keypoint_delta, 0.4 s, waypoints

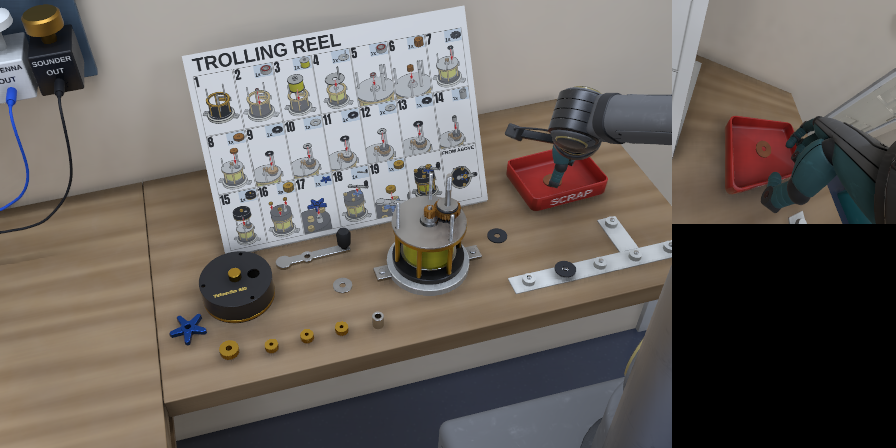R 298 780 878, -7 100 5, 48 0 87, 24, tips 13 14 91, 14 65 91, 5 36 62. Base. Camera 1658, -4 70 71, 100 6 0

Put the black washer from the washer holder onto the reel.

R480513342501499504499500495t500500500i500500501m500500500 B500500500
